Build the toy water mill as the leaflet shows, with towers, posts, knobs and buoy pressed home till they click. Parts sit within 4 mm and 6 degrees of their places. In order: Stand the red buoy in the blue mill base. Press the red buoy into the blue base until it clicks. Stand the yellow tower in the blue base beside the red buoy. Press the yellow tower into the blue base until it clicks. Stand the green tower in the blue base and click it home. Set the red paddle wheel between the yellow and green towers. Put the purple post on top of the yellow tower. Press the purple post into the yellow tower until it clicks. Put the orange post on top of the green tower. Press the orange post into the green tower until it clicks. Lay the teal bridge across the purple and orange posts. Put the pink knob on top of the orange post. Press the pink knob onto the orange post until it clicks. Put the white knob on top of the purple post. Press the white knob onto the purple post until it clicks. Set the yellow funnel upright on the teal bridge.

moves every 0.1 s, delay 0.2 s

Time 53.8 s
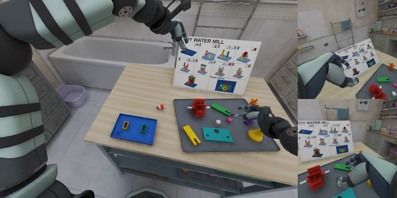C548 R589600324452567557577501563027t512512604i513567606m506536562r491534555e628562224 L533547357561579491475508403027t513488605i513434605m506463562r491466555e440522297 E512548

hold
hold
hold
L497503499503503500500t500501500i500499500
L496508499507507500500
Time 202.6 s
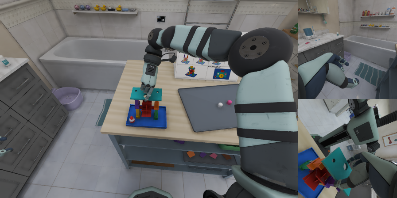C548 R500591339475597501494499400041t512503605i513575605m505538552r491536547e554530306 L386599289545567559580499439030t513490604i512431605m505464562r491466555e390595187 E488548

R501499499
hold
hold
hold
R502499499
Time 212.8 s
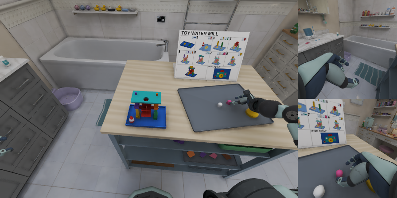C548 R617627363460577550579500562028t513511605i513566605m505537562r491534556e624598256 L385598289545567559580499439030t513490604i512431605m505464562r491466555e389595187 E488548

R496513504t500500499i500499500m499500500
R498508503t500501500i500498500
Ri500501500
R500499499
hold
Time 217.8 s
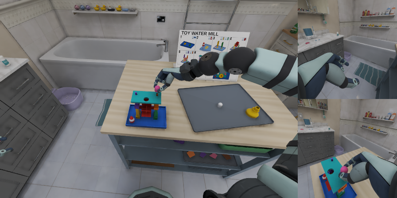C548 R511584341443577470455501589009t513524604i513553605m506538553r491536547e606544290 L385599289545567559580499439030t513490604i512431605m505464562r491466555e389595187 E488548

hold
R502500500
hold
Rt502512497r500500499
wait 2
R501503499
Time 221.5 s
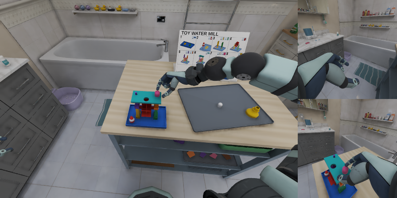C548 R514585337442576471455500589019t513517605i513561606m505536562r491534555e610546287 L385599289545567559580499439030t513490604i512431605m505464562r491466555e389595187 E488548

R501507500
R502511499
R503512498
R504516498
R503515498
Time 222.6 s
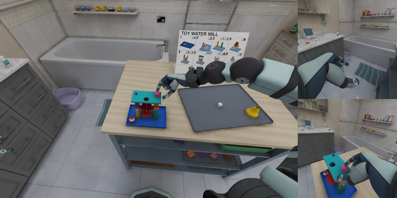C548 R515588338441576473455497589019t513517605i515561605m505536563r491534555e611548288 L385599289545567559580499439030t513490604i512431605m505464562r491466555e389595188 E488548

R498494499i495505500
R500488500
R505479501i499501500
R511475502500502500500i501498500
R523483504500507500500
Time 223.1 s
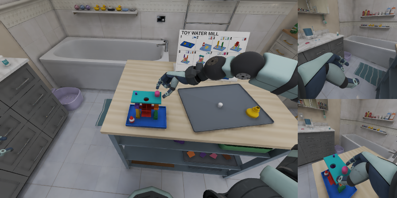C548 R515583337443577470455501589025t512514605i511567605m505536563r491534555e610545286 L385599289545567558580499439030t513490604i512431605m505464562r491466555e389595187 E488548

R535496505500512500500
R542509506500516500500i501499500
R544517506500518500500
R543522506500519500500e519537484
R542522505500519499500e516539486
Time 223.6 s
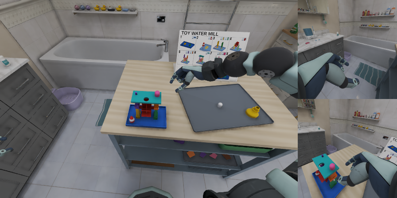C548 R531582342438576484476501597024t512514605i512565605m505536563r491534555e618553278 L385598289545567559580499439030t513490604i512431605m505464562r491466555e389595187 E488548

R542522505500518499500
R542521505500518500500
R542522505500519500500
R542522505500519499500
R542521506500519499500
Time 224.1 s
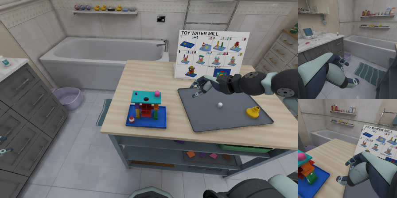C548 R553594346436576505510501600024t512514605i513565605m505536563r491534555e625573269 L385598289545567559580499439030t513490604i512431605m505464562r491466555e389595187 E488548

R541521506500519500500
R541522505500519500500
R541522505500519500500
R541521505500519499500
R541521506500519499500
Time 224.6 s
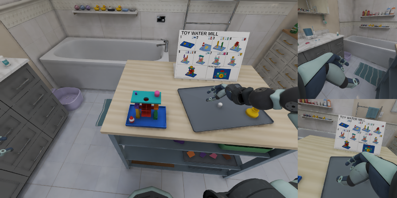C548 R575605350442577527543501590024t512514605i513565605m505536563r491534555e626587261 L385598289545567559580499439030t513490604i512431605m505464562r491466555e389595187 E488548

R541521506500519500500
R541522505500518500500
R538519505501517499500
R533517504501515499500
R524513503500512500500
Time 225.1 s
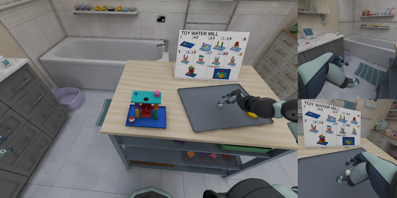C548 R597617354454577544570501572024t513514605i513565605m505536563r491534555e625595255 L385598289545567559580499439030t513490604i512431605m505464562r491466555e389595187 E488548

R517509502500508500500
R509504501500504500500
hold
hold
hold
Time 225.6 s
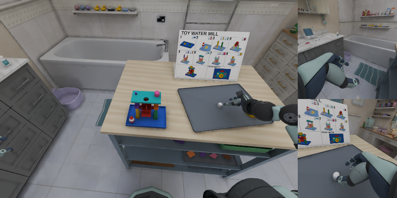C548 R605621356460577550578501562024t512514605i513565605m505536563r491534555e625596254 L385598289545567559580499439030t513490604i512431605m505464562r491466555e389595187 E488548

hold
hold
R499499499
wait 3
R497508502
R494517506501501500500
R494520507
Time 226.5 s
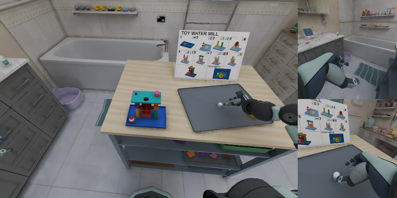C548 R605621356460577550578501562024t513514605i513565605m505536563r491534555e625596254 L385598289545567559580499439030t513490604i512431605m505464562r491466555e389595187 E488548

R495518506
R496516505
R496512504
R498507502
hold
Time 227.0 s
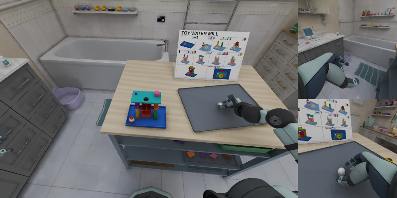C548 R602631359460577550579500562024t512514605i513565605m505536563r491534555e625596255 L385598289545567559580499439030t513490604i512431605m505464562r491466555e389595187 E488548

hold
R500499499
Rt500502500i500499500
Rt500505500i500495500
R500500500t500505500
Rt500505500i500495500
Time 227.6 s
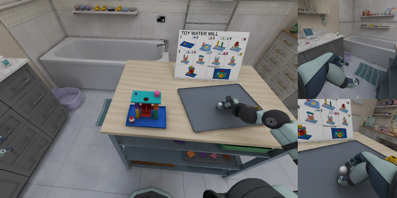C548 R601632360460577550579500561022t513515605i513564605m505536563r491534555e625596255 L385598289545567559580499439030t513490604i512431605m505464562r491466555e389595187 E488548

Rt500505500i500495500
Rt500505500i500495500
Rt500505500i500495500
Rt500505500i500495500
Rt500505500i500495500
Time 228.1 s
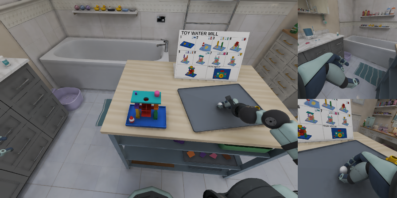C548 R601632360460577550579500561011t513523605i513557605m505536563r491534555e625596256 L385598289545567559580499439030t513490604i512431605m505464562r491466555e389595187 E488548

Rt500502499i500498499
R499497499t501506498i501494498m500500499r500500499
R498486499t501511497i502490497m500500497r500500497
R495473498500499500500t501512496i502489497
R482466496500497499500m500500497
R468465495500495500500m500500497r500500498
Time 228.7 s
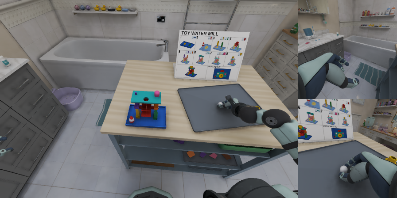C548 R601629360460577550579500562008t513525605i513554605m505537561r491534553e625594257 L385598289545567559580499439030t513490604i512431605m505464562r491466555e389595187 E488548

R458465494500494500500r500500498
R454467493500493500500m500500497r500500498
R452468493500493500500
R452468493500493500500i501489497m500500497r500501498
R452468493500493500500
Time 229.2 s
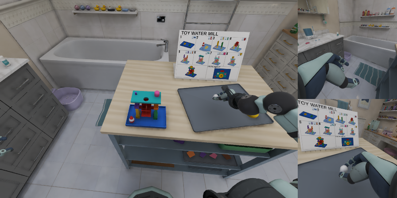C548 R582611357456577546572500569007t513526604i514554605m505537557r491534550e625577268 L385599289545567559580499439030t513490604i512431605m505464562r491466555e389595187 E488548

R451470492500493500500
R450471492500492500500m500501498r500501498
R450471493500492501500
R449473493500492501500
R448475492500492500500
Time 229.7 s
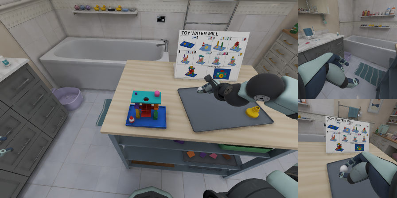C548 R556596353450577540562499578007t513526604i513554605m505537554r491535548e615550281 L385599289545567559580499439030t513490604i512431605m505464562r491466555e389595187 E488548

R448477492500492500500
R448478492500492500500
R447480492500492501500
R446481492500492501500
R446483492500492501500e461478511
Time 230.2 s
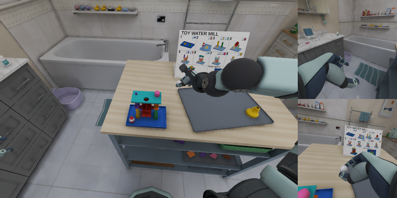C548 R528584349445577533551500586008t513526604i513554605m505538553r491535547e596529288 L385599289545567559580499439030t513490604i512431605m505464562r491466555e389595187 E488548

R446484492500491500500e461482510
R446484492500491500500e461485508
R449487493500492500500
R459503494500494500500
R472519496500495501500
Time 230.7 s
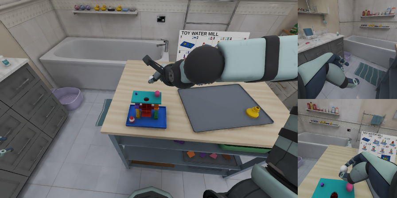C548 R499575345441577524537500593008t513526604i513554605m505538553r491535547e575519292 L385599289545567559580499440030t513490604i512431605m505464562r491466555e389595187 E488548

R487525498
R498522499
R502513499
hold
hold
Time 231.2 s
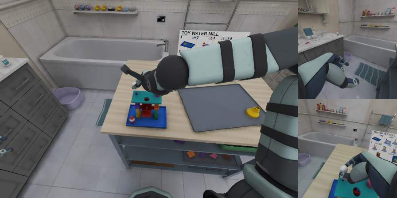C548 R489584343439577520532501595008t513526604i513554605m505538553r491535547e568521297 L386599289545567558580499439030t513490604i512431605m505464562r491466555e390595187 E488548

hold
hold
hold
R503499500
hold
hold
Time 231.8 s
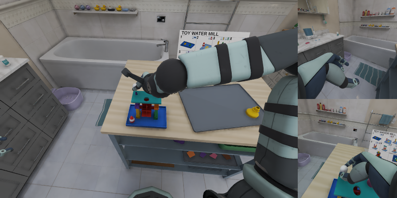C548 R489585343439577520532500595008t513526604i513554605m505538553r491535547e568521297 L386599289545567559580499439030t513490604i512431605m505464562r491466555e390595187 E488548

R502500499
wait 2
R501502497
R501504495500500499500
R501505495
R501506497
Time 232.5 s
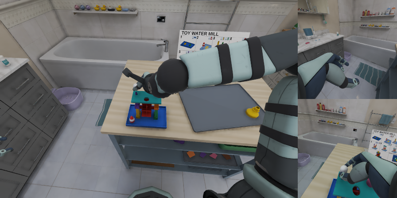C548 R489585343439577520532500595008t513526604i513554605m505538553r491535547e568521297 L386599289545567559580499439030t513490604i512431605m505464562r491466555e389595187 E488548

R502506499
R502506500
R501508499
R501510499
R501507499
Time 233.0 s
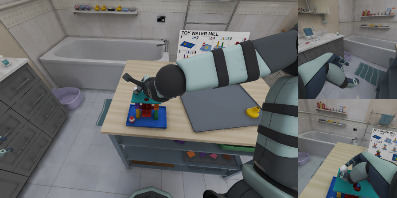C548 R489589342440577520532500595008t513526604i513554605m505538553r491535547e566522298 L386599289545567559580499439030t513490604i512431605m505464562r491466555e390595187 E488548

hold
hold
hold
hold
R501500499t501507499i501491498r500501500
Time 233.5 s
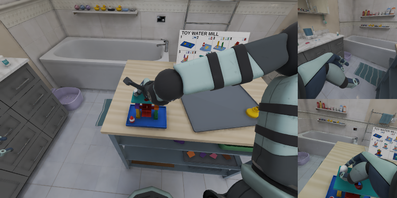C548 R489591342440577520532500595008t513526604i513554605m505538553r491535547e566523299 L386599289545567559580499439030t513490604i512431605m505464562r491466555e390595187 E488548

Rt500502499i500497499r500501500
Rt500499500i500501500r500499500
R502500499r500499500
Ri500501500
Rt500499500
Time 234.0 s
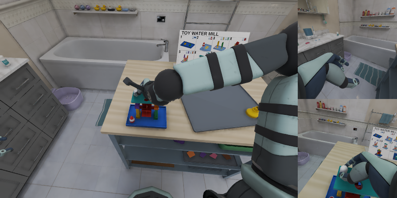C548 R489591342440577520532500595010t513524604i513556605m505538553r491536547e566523299 L386599289545567559580499439030t513490604i512431605m505464562r491466555e390595187 E488548

Rt500497500i500503500
Rt500495500i500505500m500499503r500500502
Rt500495500i500504500m500499506r500499504
R501498499t500496500m500499506r500499505
R501491499m500500505r500499505
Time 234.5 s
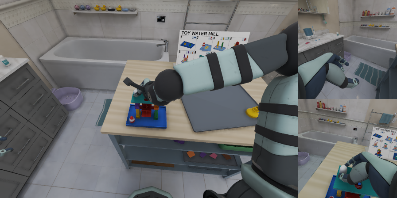C548 R489592342440577520532500595015t513521604i513560605m505537554r491535548e566523299 L386599289545567559580499439030t513490604i512431605m505464562r491466555e390595187 E488548

R501484498m500500504r500500504
R500483494r500500503
R498487490
R497493488m500500501
R498497489
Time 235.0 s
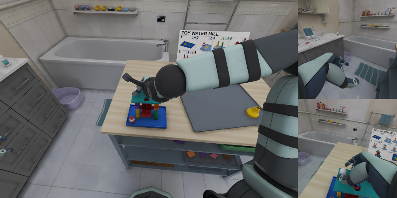C548 R489586341440577520532500595018t513518604i513561605m505536561r491534555e566520296 L386599289545567559580499439030t513490604i512431605m505464562r491466555e389595187 E488548

R499499493
hold
hold
hold
R501501499500500501500
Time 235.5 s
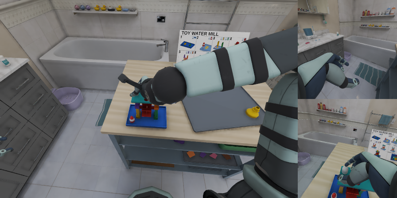C548 R488585337440577520532500595018t513518604i513561605m505536562r491534555e565518294 L386599289545567559580499439030t513490604i512431605m505464562r491466555e390595187 E488548

R501504499e501505506
R502508499
R503511498
R503512498
R503515497
R502515498
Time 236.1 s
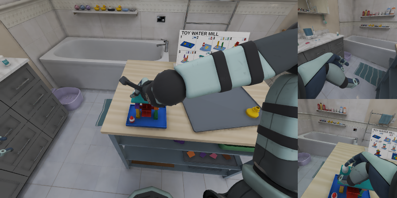C548 R488587337439576521532500595018t513518604i514560605m505536562r491534555e565520297 L386599289545567559580499439030t513490604i512431605m505464562r491466555e389595187 E488548

hold
R502513499496500499500i497500500
Ri496500500
hold
R502514499i495499501
R502515500
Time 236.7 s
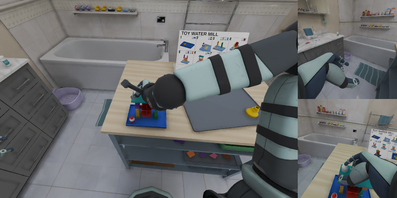C548 R488588338438575523532498595018t513518604i516562605m505536562r491534555e565520298 L386599289545567559580499439030t513490604i512431605m505464562r491466555e389595188 E488548

R502516499i495499501
R502517499i494499500
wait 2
R502511499497500499500t500496500i492502499
R502504499498500500500i493503499
R502497499498500500500i492502499
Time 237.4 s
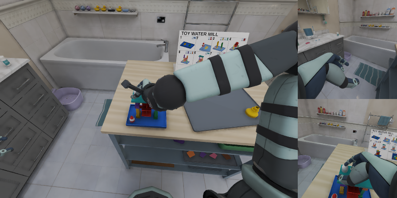C548 R488588338438574524532497595018t513518604i515561606m505536562r491534555e564520298 L386599289545567559580500439030t513490604i512431605m505464562r491466555e389595188 E488548

R504491499498500500500i494502499
R511482496i496502499
R520477493500501501500i500500499
R534481495500502501500i501499500
R545488500499503500500
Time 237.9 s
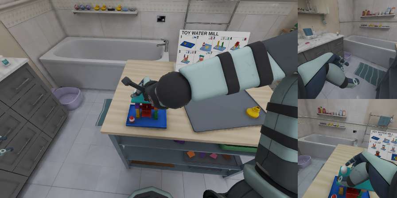C548 R491582336437574523532498595024t513514604i511565605m505536562r491534555e571518292 L386598289545567558580499439030t513490604i512431605m505464562r491466555e390595187 E488548

R553496506499505500500e549517490
R556501509499506500500e549523491
R557504511500506499500e549528489
R557504510500506499500e547532486
R557504510500506500500
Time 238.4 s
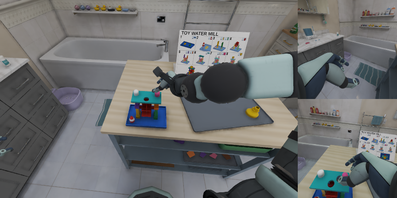C548 R515579339439574527539499592023t513514604i512564605m505536562r491534555e596528286 L386599289545567558580499439030t513490604i512431605m505464562r491466555e389595187 E488548

R557504510499507500500
R557505509499507500500
R556507508499506500500
R556508507500506500500
R556509505500506499500
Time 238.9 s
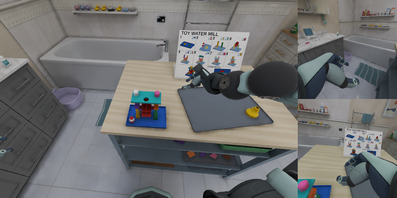C548 R545582345443575533550500587023t513514604i512564605m505536562r491534555e617549276 L385599289545567559580499439030t513490604i512431605m505464562r491466555e389595187 E488548

R555511504500506499500
R555513502499507500500
R555514501499507500500e508543480 Le500500499
R554515499500506500500e505534476
R558518497500507499500e505528468
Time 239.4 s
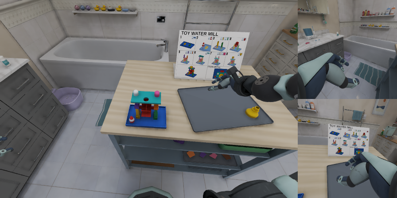C548 R573587348446575539559500581023t513514604i512564605m505536562r491534555e625575267 L385599289545567558580499439030t513490604i512431605m505464562r491466555e389595187 E488548

R557518496500507499500e503522469
R553518495500506500500e502515468
R552520495500506500500e500513471
R552521493500506499500e499512473
R551521493500506499500e498512478
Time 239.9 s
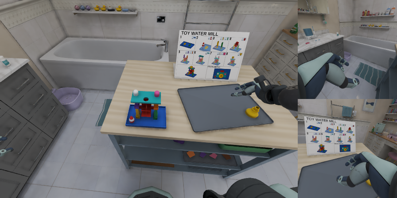C548 R602597347451576544568501574023t513514604i512564605m505536562r491534555e627586251 L385598289545567559580499439030t513490604i512431605m505464562r491466555e389595187 E488548

R552521492500506500500e497512483
R551521493499506500500
R547520493500506500500
R542518493500505500500
R533514494500504500500
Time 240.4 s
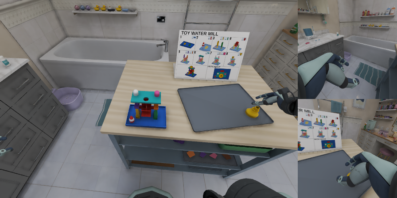C548 R630608344457577548575501566023t513514604i512564605m505536562r491534555e626591242 L385598289545567559580499439030t513490604i512431605m505464562r491466555e389595187 E488548

R522509496500503499500
R511505498
hold
R500499500
hold
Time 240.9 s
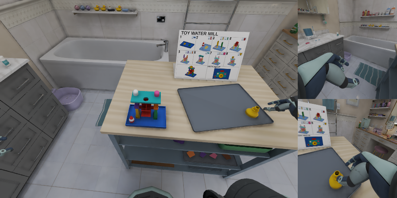C548 R643613343460577550578501562023t513514604i512564605m505536562r491534555e625592241 L385598289545567559580499439030t513490604i512431605m505464562r491466555e389595187 E488548

R499500500
R496507504
R494514508
R493517509499500499500
R494516507
R495514505
